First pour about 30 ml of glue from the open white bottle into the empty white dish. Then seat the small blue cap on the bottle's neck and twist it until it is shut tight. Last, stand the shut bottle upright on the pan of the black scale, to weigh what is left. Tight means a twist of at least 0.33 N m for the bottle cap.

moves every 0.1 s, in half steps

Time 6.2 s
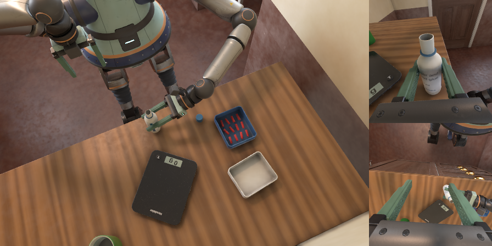C567 R421667363500600500592500539080e351619367 L455717339413534464461500592041e543687421

L519442490497492497500
L535440482495486495500
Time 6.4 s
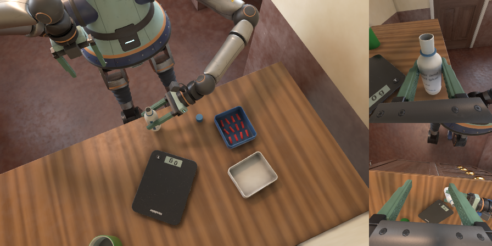C567 R421667363500600500592500539080e351619367 L457711338415535461459501591041e545683422

L556456473494480492500
L575474463492474492500e520464528
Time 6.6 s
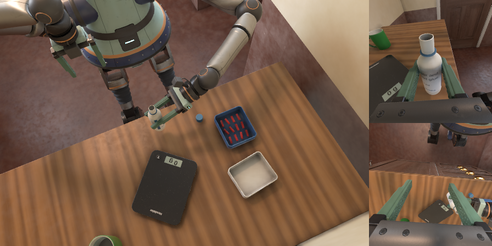C567 R421667363500600500592500539080e351619367 L462706335419536454452505588041e547678424

L589486456488470489500e518466527
L593492455488466489500
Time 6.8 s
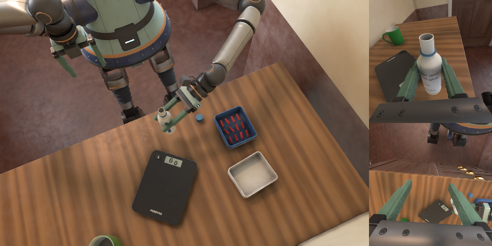C567 R421667363500600500592500539080e351619367 L472704330426537444443510582041e549675427

L596496453488464489500
L595496455489466487500
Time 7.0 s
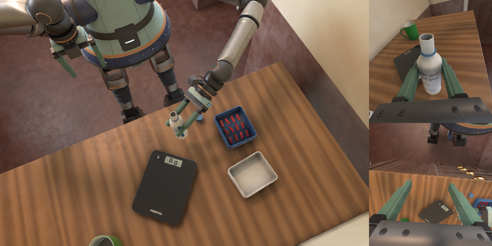C567 R421667363500600500592500539080e351619367 L483703325436537433433516572041e550672430

L598496454489466487500
L598496454491468487500
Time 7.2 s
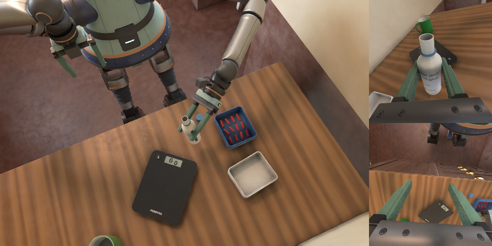C567 R421667363500600500592500539080e351619367 L493703320447537424425523563041e551668431

L600500454491468485500
R502502499 L602502455494468484500
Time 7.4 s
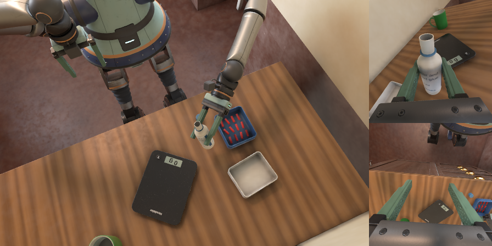C567 R421667363500600500592500539080e351619367 L504703315459537417420529553041e551664431

R517512496498494500500 L604504455494468482500
R536522495497488497496 L604504455496468483500
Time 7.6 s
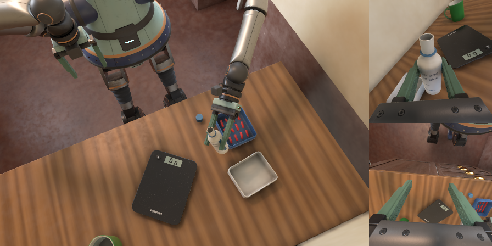C567 R423668363500600500591500541080e352619366 L515703310471537412417535542041e548656428

R558536490497482497500 L607506456497468481500e461438457
R576546486495478497496 L611508457497468479500e461464456
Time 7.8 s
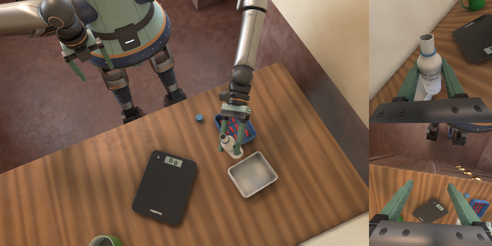C567 R429672362501600498588500547076e357619364 L527704306484537408415542532041e544649424

R584552484493476494500 L612512455499470479500e457478448
R584552484493476494497 L606510456499472479500e461496449
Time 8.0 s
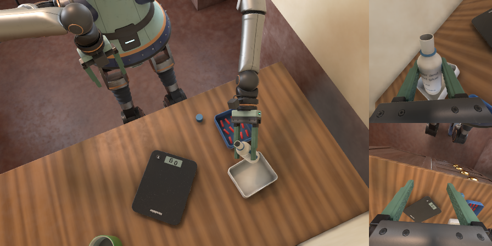C567 R438678360503600496584500555073e365620361 L539705301497537407415549522041e540647419

R584550486493474494500 L596510460499474477500e470514456
R582550485493474494497 L586516468502480476500e477528459
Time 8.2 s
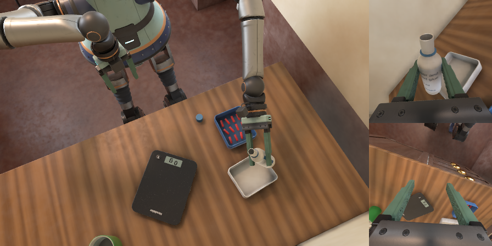C567 R447683358505600494578500563070e373621359 L550705296510536407418556513041e537649414

R584552486494476492500 L573518473504486474500e480534464
R582550485496476493497 L560520475504490474500e480536470
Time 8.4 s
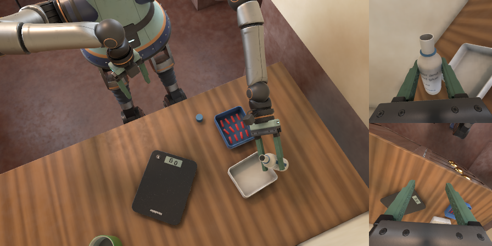C567 R454688357507600493573500568067e380624357 L557706294517536408422562510041e535652411

R582548485496474493500 L546520480505494472500e483536475
R584550486494474492497 L536518486506500468500e487534476
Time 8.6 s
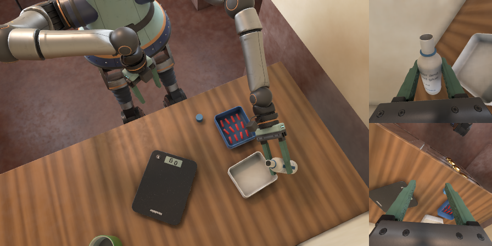C567 R466695355511599493564499577064e388627355 L564709291524535409431571509041e533656408

R584552486494476492500 L525518490508506467500
R582550485494476492496 L518518494510510467500
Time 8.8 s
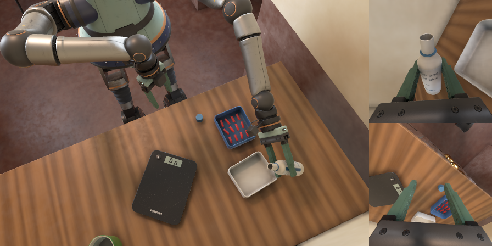C567 R475700354514599492557499582061e395632355 L567710290527534410441579512041e532660406

R582550485496476493500 L511518497510512467500
R582550485496476493497 L509516498510512467500
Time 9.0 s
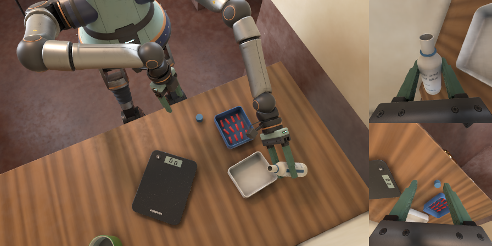C567 R482704353517598491550499586057e403637354 L568712289527534410449584517041e532662405

R583550488496474493500 L507514498509510473500
R581550487496474493500e564548516 L504510499505506481500
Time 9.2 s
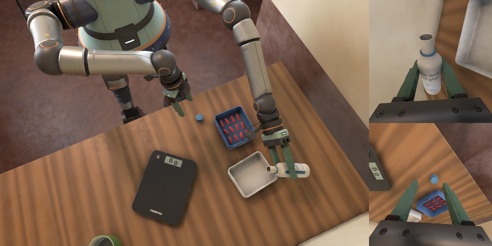C567 R491710351520598492542499591054e410643355 L569714289527534410460589522041e532665405

R564540489495480495500 L502504500502504490500
R545526493497488495500
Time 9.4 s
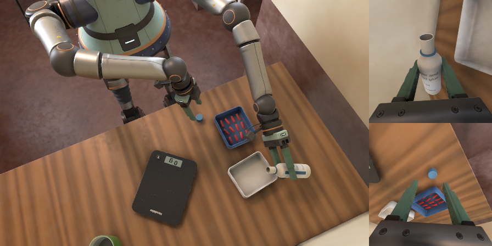C567 R501717350523597493532500595054e416647357 L569715289527534410466591524041e532665405

R524512496499494496500
R507504498499498498500
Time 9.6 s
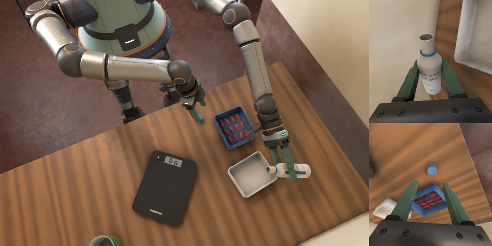C567 R504718349525597493529499596054e418650358 L569715289527534410466591525041e532665405

L500500500
hold
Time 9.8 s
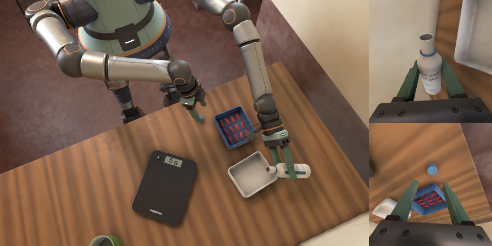C567 R504718349525597493529500596054e418650358 L569715289527534410466591525041e532666405

hold
hold
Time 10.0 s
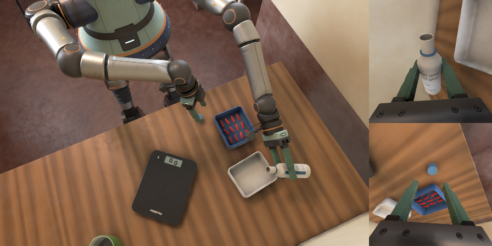C567 R504718349525597492529500596054e418649358 L570715289527534410466591525041e532666405

hold
hold
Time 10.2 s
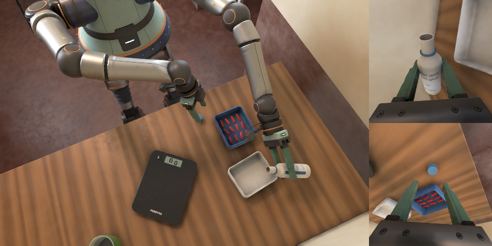C567 R504718349525597492529500596054e418649358 L570715289527534410466591525041e532666405

hold
hold
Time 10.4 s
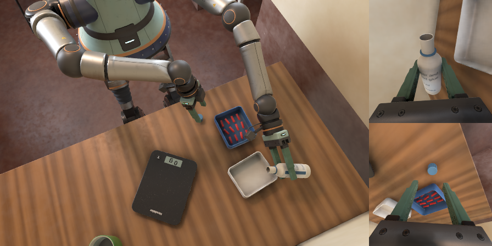C567 R504718349525597492529500596054e418649358 L570715289527534410466591525041e532666405

hold
R500512502500500500495 L500500498503504488500
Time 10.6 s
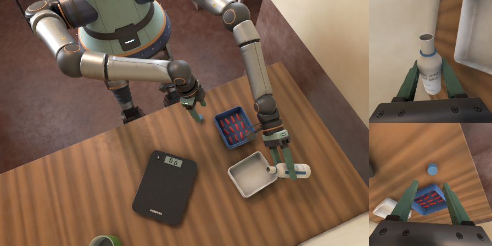C567 R504718349525597492529500596054e418649358 L570715289527534410466591525041e532666405

R497526503500500500490 L501498496505508479500
R495542503 L501500496509510473500
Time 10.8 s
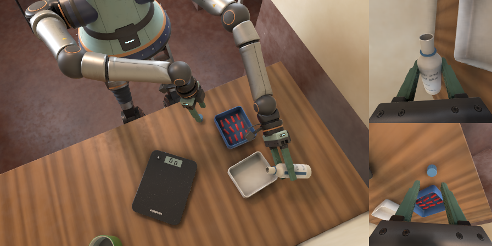C567 R504721350525597493529500596044e418651358 L570715289527534410474593527041e532666405

R493550502500500500497 L501498496509510473500
R495548505 L501498494508508475500
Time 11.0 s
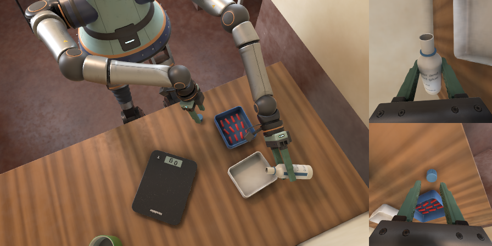C567 R503726350525597493529500596041e418653357 L570715288527534410485594531041e531666404

R497540503 L499498494506508477500
R500528502 L499500496505508481500
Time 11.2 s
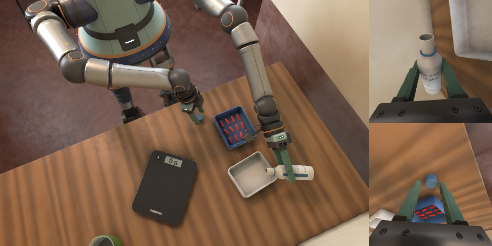C567 R503731350525597493529500596041e418655356 L570715287527534410494594534041e530667404

R500516502 L499500498504506484500
R500506500 L500500500503504488500
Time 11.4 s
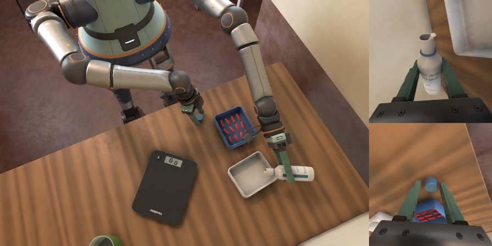C567 R503733351525597493529500596041e418656356 L570715287527534410501593536041e530668404

R500502500500500500460 L499498498502502492500
L500500498503502495500
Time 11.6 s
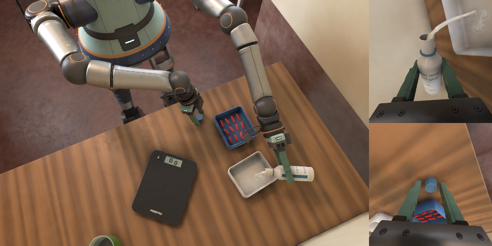C567 R503733350525597493529500596041e419656356 L569715287527534410504593536041e530667403

L500500500503502495500
hold
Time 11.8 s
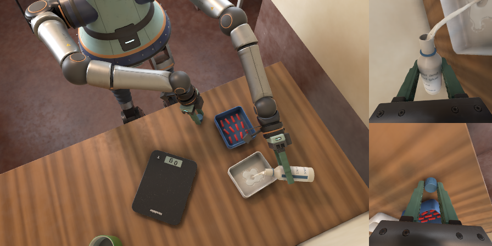C567 R503733350525597493529500596025e419656356 L570715287527535410506592538041e530668403

hold
hold
